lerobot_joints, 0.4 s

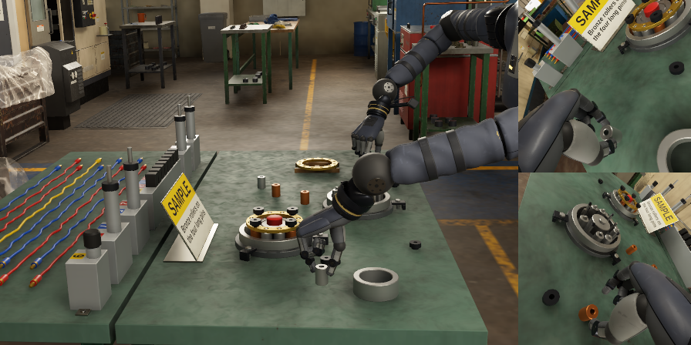R joints 76 85 -113 110 107 -25 -47, 396 -351 914, 0 0 -100, 62 78 0, 26, tips 15 18 124, 15 75 125, 6 44 73, -10 40 64, -22 39 59. L joints 60 56 -76 65 100 -40 -33, 623 397 918, 0 0 -100, -86 51 0, 8, tips 15 -30 124, 16 -63 125, 7 -43 67, -10 -40 59, -21 -40 54. Torso joints 802. Base. Camera 753 1590 1435, -2 -96 -27, -100 2 -3
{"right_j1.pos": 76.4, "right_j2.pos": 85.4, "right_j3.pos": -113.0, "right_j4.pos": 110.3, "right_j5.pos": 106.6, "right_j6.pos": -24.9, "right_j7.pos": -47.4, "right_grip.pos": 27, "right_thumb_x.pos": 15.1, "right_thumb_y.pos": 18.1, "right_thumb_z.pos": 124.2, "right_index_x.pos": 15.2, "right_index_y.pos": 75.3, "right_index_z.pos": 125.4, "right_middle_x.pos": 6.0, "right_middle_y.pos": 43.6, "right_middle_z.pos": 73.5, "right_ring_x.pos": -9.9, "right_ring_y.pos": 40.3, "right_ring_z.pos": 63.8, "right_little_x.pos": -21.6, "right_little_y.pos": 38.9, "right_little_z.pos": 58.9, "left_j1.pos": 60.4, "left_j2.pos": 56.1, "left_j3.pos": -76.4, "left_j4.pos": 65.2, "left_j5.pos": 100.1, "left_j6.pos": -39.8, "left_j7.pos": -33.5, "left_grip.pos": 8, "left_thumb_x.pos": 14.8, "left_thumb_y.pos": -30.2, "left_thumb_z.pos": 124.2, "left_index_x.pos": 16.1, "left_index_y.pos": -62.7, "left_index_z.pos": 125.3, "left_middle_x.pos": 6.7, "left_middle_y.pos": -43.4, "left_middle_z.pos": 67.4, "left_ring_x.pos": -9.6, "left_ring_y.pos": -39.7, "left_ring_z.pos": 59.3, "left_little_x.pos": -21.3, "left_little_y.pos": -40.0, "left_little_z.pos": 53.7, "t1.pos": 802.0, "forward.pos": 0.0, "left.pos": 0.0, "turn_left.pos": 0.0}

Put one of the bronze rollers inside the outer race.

{"right_j1.pos": 75.1, "right_j2.pos": 85.4, "right_j3.pos": -113.5, "right_j4.pos": 109.6, "right_j5.pos": 106.7, "right_j6.pos": -22.7, "right_j7.pos": -47.6, "right_grip.pos": 28, "right_thumb_x.pos": 15.2, "right_thumb_y.pos": 18.6, "right_thumb_z.pos": 124.2, "right_index_x.pos": 15.1, "right_index_y.pos": 75.1, "right_index_z.pos": 125.3, "right_middle_x.pos": 5.9, "right_middle_y.pos": 43.7, "right_middle_z.pos": 73.7, "right_ring_x.pos": -9.9, "right_ring_y.pos": 40.3, "right_ring_z.pos": 65.8, "right_little_x.pos": -21.4, "right_little_y.pos": 38.8, "right_little_z.pos": 59.1, "left_j1.pos": 62.0, "left_j2.pos": 57.4, "left_j3.pos": -76.3, "left_j4.pos": 67.5, "left_j5.pos": 98.8, "left_j6.pos": -41.5, "left_j7.pos": -31.2, "left_grip.pos": 0, "left_thumb_x.pos": 17.4, "left_thumb_y.pos": -52.7, "left_thumb_z.pos": 116.3, "left_index_x.pos": 18.8, "left_index_y.pos": -41.3, "left_index_z.pos": 116.9, "left_middle_x.pos": 6.7, "left_middle_y.pos": -43.4, "left_middle_z.pos": 64.1, "left_ring_x.pos": -9.7, "left_ring_y.pos": -40.3, "left_ring_z.pos": 57.5, "left_little_x.pos": -21.3, "left_little_y.pos": -41.1, "left_little_z.pos": 51.6, "t1.pos": 802.0, "forward.pos": -0.1, "left.pos": 0.0, "turn_left.pos": 0.0}
